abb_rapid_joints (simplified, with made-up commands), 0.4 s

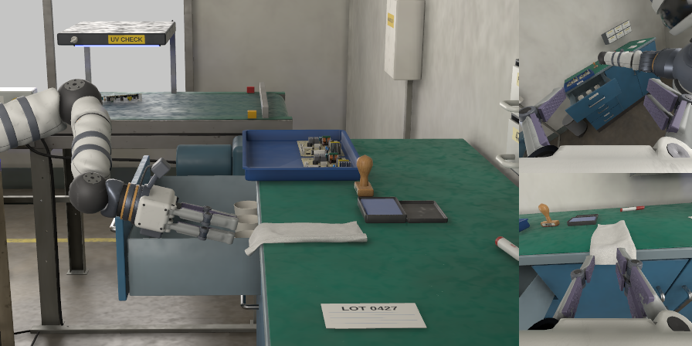R joints 147 54 -95 120 -17 79 -109, -52 -752 863, 2 -97 -24, -100 0 -6, 36. L joints 145 46 85 96 6 -62 83, 357 7 1091, -36 -93 -11, -83 37 -41, 120. Torso joints 331. Camera -1438 -782 1322, 97 -2 -26, -2 -100 0
T_ROB_R: MoveAbsJ [147.1,53.9,-95.1,119.8,-16.5,79.1,-108.6], v10, fine, tool0;
T_ROB_R: g_MoveTo 35.6;
T_ROB_L: MoveAbsJ [145.1,45.8,85.1,96.2,6.0,-61.9,82.8], v10, fine, tool0;
T_ROB_L: g_MoveTo 120.0;
Set_torso [330.5];

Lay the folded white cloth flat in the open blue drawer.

T_ROB_R: MoveAbsJ [151.2,55.9,-94.6,119.0,-13.8,80.2,-72.7], v50, fine, tool0;
T_ROB_R: g_MoveTo 39.6;
T_ROB_L: MoveAbsJ [145.1,45.8,85.1,96.2,6.0,-61.8,82.8], v10, fine, tool0;
